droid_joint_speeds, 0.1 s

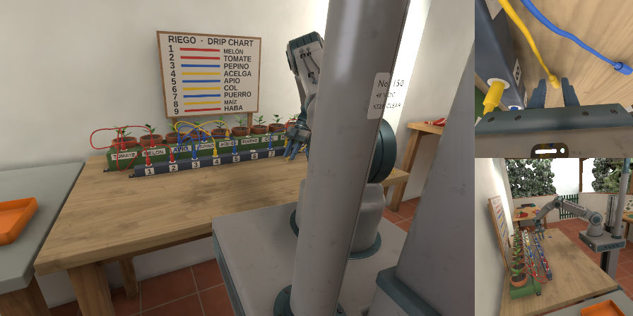R joints 17 59 -23 75 39 77 23, 571 -212 20, -13 46 -88, -97 -26 0, 26. Torso joints 509. Base. Camera -228 299 367, 88 -30 -36, -32 -95 1

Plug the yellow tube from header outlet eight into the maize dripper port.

[0.00, 0.00, 0.00, 0.00, 0.00, 0.00, 0.00, 1.00, 0.000, 0.000, 0.000, 0.00]
